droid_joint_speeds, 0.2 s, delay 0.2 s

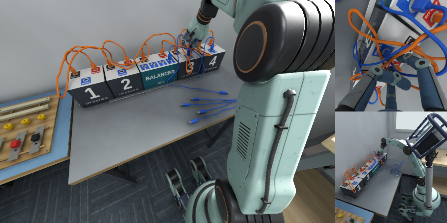R joints 23 14 65 16 65 -25, 608 -181 170, 43 0 -90, 90 0 43, 30, tips 0 28 102, 18 11 147, -18 10 147. Torso joints 34. Base. Camera 87 180 448, 54 -24 -81, -41 -91 0

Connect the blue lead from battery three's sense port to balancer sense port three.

[0.08, -0.07, -0.15, 0.02, 0.23, -0.01, 0.79, 0.000, 0.000, 0.000, 0.000, 0.000, 0.000, 0.000, 0.000, 0.000, 0.000, 0.000, 0.000, 0.00]
